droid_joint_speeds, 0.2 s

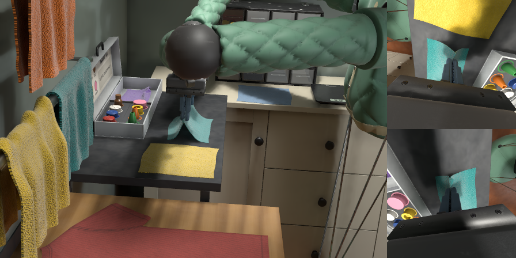R joints 98 46 -114 122 84 -72 -14, 631 -160 70, 0 0 -100, -100 0 0, 2. L joints 90 28 -104 115 83 -77 -3, 632 -19 69, 0 0 -100, 100 -1 0, 2. Torso joints 685. Base. Camera 476 1702 708, 7 -93 -37, -100 -9 4

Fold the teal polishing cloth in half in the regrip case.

[0.12, 0.03, 0.08, 0.05, 0.15, -0.10, -0.03, 0.97, 0.12, 0.02, 0.09, 0.05, 0.15, -0.09, -0.01, 0.97, -0.007, 0.000, 0.000, 0.00]
